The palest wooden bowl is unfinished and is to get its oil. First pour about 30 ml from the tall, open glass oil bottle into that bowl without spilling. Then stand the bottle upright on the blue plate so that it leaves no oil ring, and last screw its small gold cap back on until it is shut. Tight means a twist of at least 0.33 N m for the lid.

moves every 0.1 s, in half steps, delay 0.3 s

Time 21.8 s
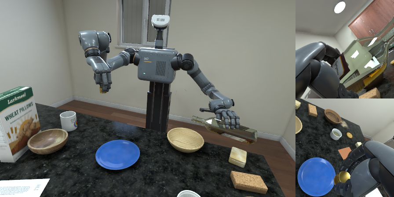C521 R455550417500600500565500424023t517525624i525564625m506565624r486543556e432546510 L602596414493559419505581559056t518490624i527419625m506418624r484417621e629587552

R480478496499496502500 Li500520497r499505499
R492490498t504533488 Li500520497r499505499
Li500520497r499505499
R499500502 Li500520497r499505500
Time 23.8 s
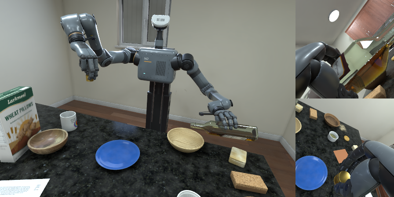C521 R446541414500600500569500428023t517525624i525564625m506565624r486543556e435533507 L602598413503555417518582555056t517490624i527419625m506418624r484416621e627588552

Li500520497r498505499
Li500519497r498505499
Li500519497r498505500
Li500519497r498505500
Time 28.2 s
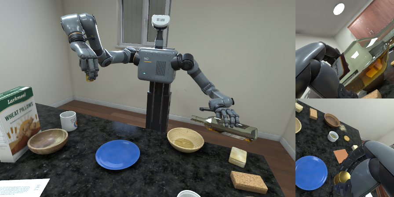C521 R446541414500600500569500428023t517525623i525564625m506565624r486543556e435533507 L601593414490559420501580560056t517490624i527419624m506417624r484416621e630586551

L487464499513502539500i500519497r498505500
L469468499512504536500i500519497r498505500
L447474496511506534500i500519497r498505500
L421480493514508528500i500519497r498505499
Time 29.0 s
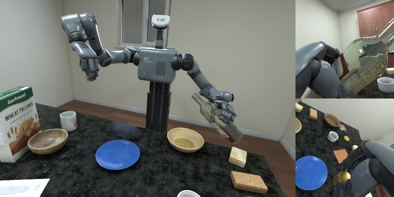C521 R446541414500600500569500428023t517525623i525564625m506565624r486543556e435533507 L583584413454560435469558575056t516490624i527419624m506417624r484416621e625591543

L389492489513514521500i500519498r498505500e447528448
L388490491513514521500i500519497r498506500
L387490490513514521500t504459489i500520497r498506500
L387492490512514520500i500520497r498506500
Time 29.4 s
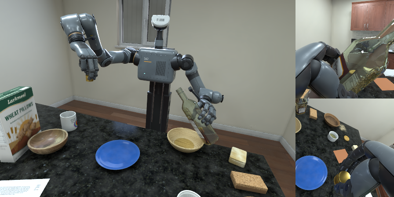C521 R446541414500600500569500428023t517525623i525564625m506565624r486543556e435533507 L558583410438557446468545584056t516490624i527418625m506417624r484415621e613599532

L388494491512514520500t505459489i500519497r498505500e435514453
L389492489513514521500i500519497r498505499
L387492490513512521500i500519497r498505499
L387492490513512521500i500519497r498505499e432502458
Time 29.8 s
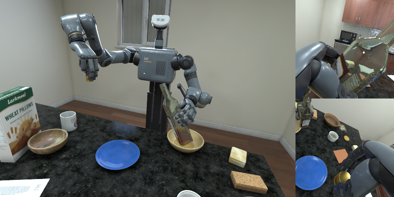C521 R446541414500600500569500428023t517525623i525564625m506565624r486543556e435533507 L533582408425551459471531591056t516490624i527419625m506417624r484415621e600603521

L387494490513514521500i500520497r498506500e430498461
L389494489513514523500i500520497r498506500e441492458
L389494489513512523500i500520497r498506500e460482453
L394496489512512520500i500520497r497506500e469476449
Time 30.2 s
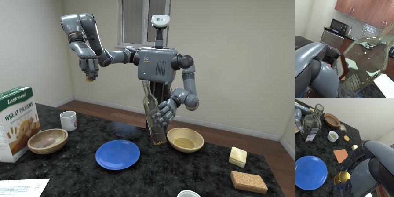C521 R446541414500600500569500428023t517525623i525564625m506565624r486543556e435533507 L508580406413541472477516596056t516490624i527418625m506417624r484415621e585603512

L406502492511512517500t505459489i500520497r497506500e476474452
L426516493510508515500i500520497r497505500e477482467
L450528495508504511500i500520497r497505500e482490483
L474542497503502506500i500520497r497505500e493498496
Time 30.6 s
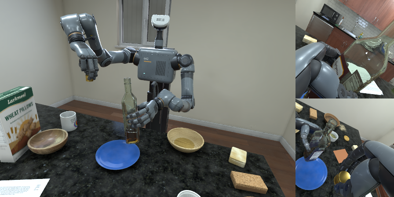C521 R446541414500600500569500428023t517525623i525564625m506565624r486543556e435533507 L485580404406530484485504599056t516490624i527418625m506417624r484415621e577599501

L492548498t506459489i500520497r497505500e504502502
L502548501i500520497r497505500e507502504
L504540502i500520497r497505500e508502502
L503528499500500500500i500520497r497505500e506500501
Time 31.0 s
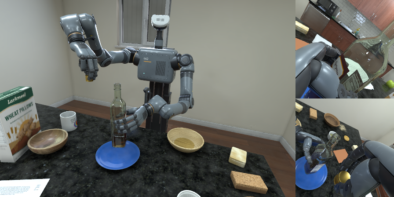C521 R446541414500600500569500428023t517525623i525564625m506565624r486543556e435533507 L477589403404525487487500599056t516490624i527418625m506417624r484415621e575597499

L502514501i500520497r497505500
L502504501i500520497r497505500
Li500520497r497505499
Li500520497r497505499
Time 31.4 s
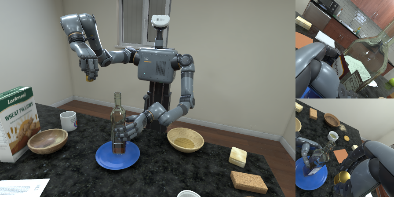C521 R446541414500600500569500428023t517525623i525564625m506565624r486543556e435533507 L477595403404525487487500599056t517490624i527418625m506417624r484416621e577598499

Li500520497r497505500
Li500520497r497505500
Li500520497r497505500
Li500520497r497505500
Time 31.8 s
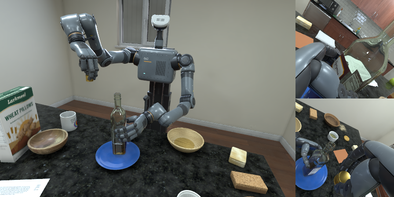C521 R446541414500600500569500428023t517525623i525564625m506565624r486543556e435533507 L477596403404525487487500599056t517490624i527418625m506417624r484416621e577598499

L501498503i500520497r497505500
L501502503i500520497r497505500
L499506502i500520497r497505500
L500508500i500520497r497505500
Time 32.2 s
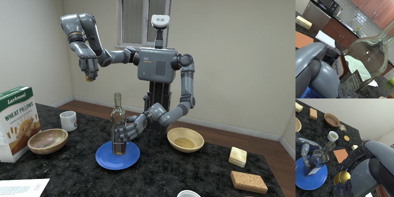C521 R446541414500600500569500428023t517525623i525564625m506565624r486543556e435533507 L477596403404525487487500599056t517489624i527418625m506417624r484416621e577598499

L502508501i500520497r497505500
L502508501i500520497r497505500
Rt502532488i499482493 L502508501i500520497r497505500
L501510503i500520497r497505500
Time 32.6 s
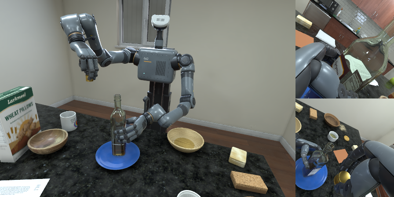C521 R446541414500600500569500428023t517525623i525564625m506565624r486543556e435533507 L477598403404525487487500599056t517489624i527418625m506417624r484416621e577597499

L499496502i500520497r497505500
L500496500i500520497r497505500
Li500520497r497505500
Rt506532489 Lt504459489i500520497r497505500
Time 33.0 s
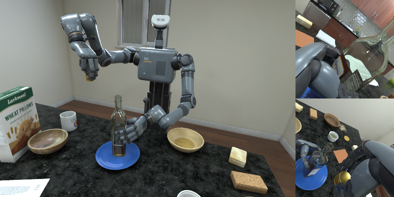C521 R446541414500600500569500428023t515524623i525563624m506565624r486543556e435533507 L477598403404525487487501599056t517489624i527418625m506417624r484416621e578597499

Li500520497r497505499
Li500520497r497505499
Rt505534488m500482492 Li500520497r497505500
L500500500i501520497r497505500
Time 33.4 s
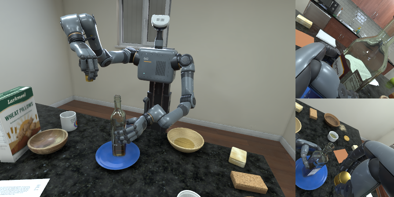C521 R446541414500600500569500428023t516524623i525563624m506565624r486543556e435533507 L477598403404525487487500599056t518489624i527418625m506417624r484416621e578597499

L499504502i501520497r497505500
Li501520497r497505500
Li501520497r497505500
Li501520497r497505500
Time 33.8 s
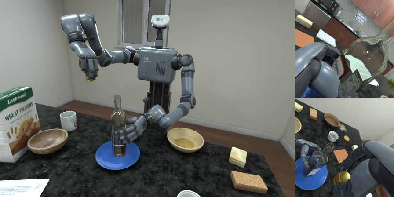C521 R446541414500600500569500428023t516524623i525563624m506565624r486543556e435533507 L477598403404524487487500599056t518489624i527418625m506417624r484416621e578597499

Li501520497r497505500
R501500498 Li501520497r497505500
R512502495500498500500 Li501520497r497505500
R527504492 Li501520497r497505500
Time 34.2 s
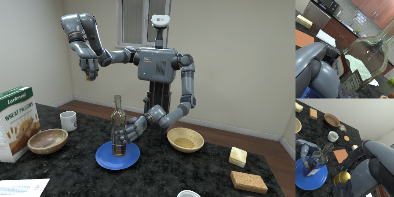C521 R446541414500600500569500428023t516524623i525563624m506565624r486543556e435533507 L477598403404525487487500599056t518489624i527418625m506417624r484416621e578597499

R547506485500496500500 Lt503459489i501520497r497505500
R565508477500494500500 Li501520497r497505500
R583510470500492500500 Li501520497r497505500
R590510470500490500500 Li501520497r497505500
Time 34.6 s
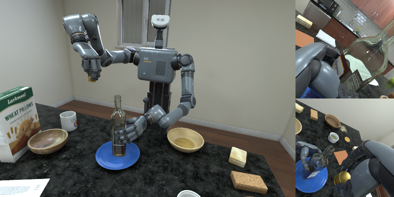C521 R452542412500600500571500429023t516524623i525563624m506565624r486543556e438533506 L477598403404525487487501599056t518489624i527418625m506417624r484416621e578597499

R584510471500490500500t506534487i499482493 Li501520497r497505500
R569508474500492500500 Li501520497r497505500
R548506483 L500502500i501520497r497505500
R528504490497498501500 Li501520497r497505500
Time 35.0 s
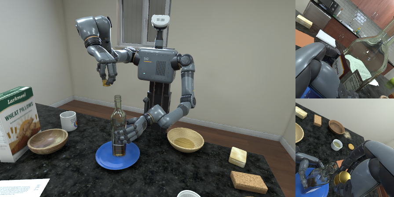C521 R470544406500600500575500434023t516524623i525563624m506565624r486543556e450529501 L477598403404525487487500599056t518489624i527418625m506417624r484416621e578597499

R512502495 Li501520497r497505500
Li501520497r497505500
Li501520497r497505499
Rt503535487 Li501520497r497505499
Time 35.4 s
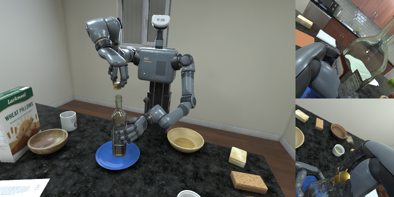C521 R478545403499600500577500436023t518524624i525563624m506564624r486543556e456527500 L477598403404525487487500599056t517489624i527418625m506417624r484416621e578597499

Li501520497r497505500
Li501520497r497505500
Li501520497r497505500
R499502497 Li501520497r497505500
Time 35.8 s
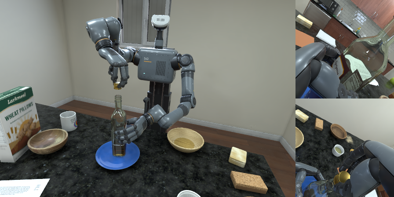C521 R478545403499600499577500436023t518524624i525563624m506564624r486543556e455527500 L477598403404524487487500599056t517489624i527418625m506417624r484415621e578597499

Li501520497r497505500
R501500498 Li501520497r497505500
Li501520497r497505500
L498502499i501520497r497505500
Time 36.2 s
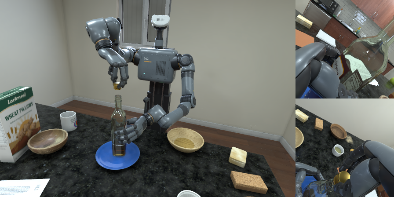C521 R477545403500600499577500436023t518524624i525563624m506564624r486543556e456526500 L477598403404525487487500599056t517489624i527418625m506417624r484415621e578597499

R500506500 Li501520497r497505500
R502514501 Li501520497r497505500
R500522500 Li501520497r497505500
R500530500501500498500t502535487 Lt503459489i501520497r497505500
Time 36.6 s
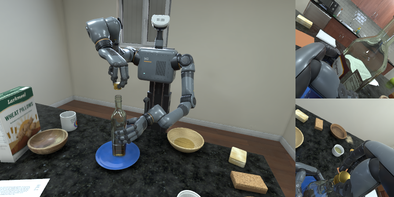C521 R478545403499600499577500436023t518524624i525563624m506564624r486543556e456527500 L477598403404525487487500599056t517489624i527418625m506417624r484415621e578597499

R500528500 Li501520497r497505500
R500522500 Li501520497r497505500
R500510500 Li501520497r497505500
R498504499 Li501520497r497505500
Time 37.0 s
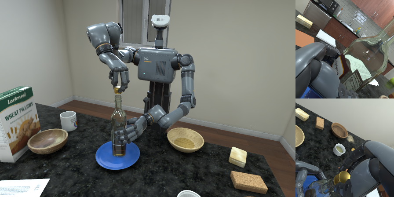C521 R478551403500600500577500436023t517524623i525563624m506564624r486543556e454532500 L477598403404525487487500599056t517489624i527418625m506417624r484416621e578597499

R498500499 Li501520497r497505500
Li501520497r497505499
Li501520497r497505499
R500502500 Lt502459489i501520497r497505500
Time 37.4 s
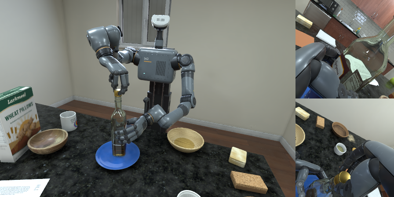C521 R478552403500600500577500436023t517524623i525563624m506565624r486543556e454533500 L477598403404525487487500599056t517489624i527418625m506417624r484416621e578597499

Li501520497r497505500
R498502499500506500500t504534488 Li501520497r497505500
R498502499500516500500 Li501520497r497505500
R498502499500524500500 Li501520497r497505500
